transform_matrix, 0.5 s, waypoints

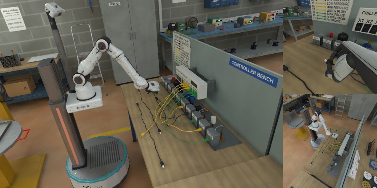R 652 11 60, 2 53 -85, 98 15 12, 2, tips 24 50 154, 26 83 156, 9 64 88, -14 61 78, -32 60 72. Base. Camera 284 -1569 912, 14 87 -47, 97 -22 -11
matrix: -0.187 0.982 0.024 0.652 0.838 0.147 0.526 0.011 0.513 0.118 -0.850 0.060; gripper: 0.002; thumb: 0.024 0.050 0.154; index: 0.026 0.083 0.156; middle: 0.009 0.064 0.088; ring: -0.014 0.061 0.078; little: -0.032 0.060 0.072
base: 0.000 0.000 0.000

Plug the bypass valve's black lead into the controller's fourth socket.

matrix: -0.018 0.941 0.339 0.657 0.826 -0.177 0.536 -0.008 0.564 0.289 -0.774 0.115; gripper: 0.000; thumb: 0.028 0.069 0.145; index: 0.030 0.065 0.146; middle: 0.009 0.065 0.088; ring: -0.015 0.062 0.079; little: -0.031 0.060 0.072
